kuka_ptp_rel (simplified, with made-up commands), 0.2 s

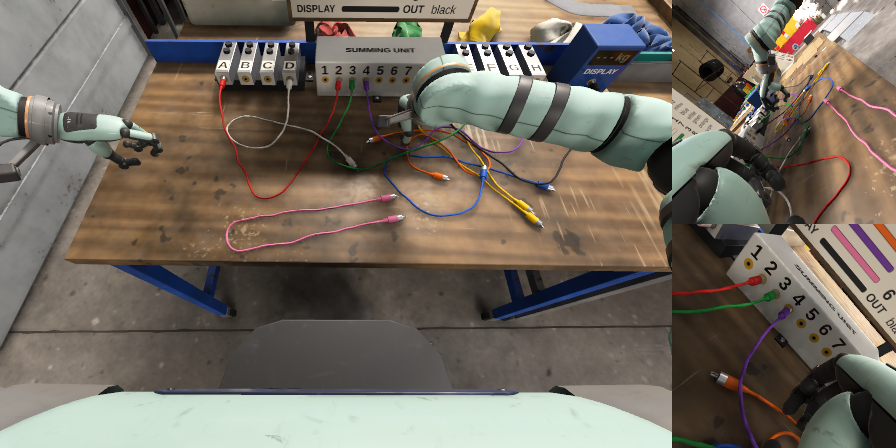R joints 71 51 -69 103 68 -85 98, 549 -135 83, 0 0 -100, 100 1 0, 14, tips 14 21 91, 14 58 92, 5 37 62. L joints 17 65 1 100 139 -90 -31, 431 321 143, 9 -28 -96, -28 91 -29, 14, tips 14 -21 91, 15 -58 92, 6 -37 62. Torso joints 271. Base. Head 0 57. Camera 111 1 528, 46 0 -89, 0 -100 0

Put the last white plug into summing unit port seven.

R: PTP_REL {A1 2.41, A2 -6.78, A3 -1.71, A4 -1.94, A5 3.89, A6 -14.50, A7 20.71}
R: GRIP(13.8)
L: PTP_REL {A1 -0.02, A2 0.01, A3 0.01, A4 0.05, A5 -0.02, A6 0.03, A7 0.02}
L: GRIP(14.2)
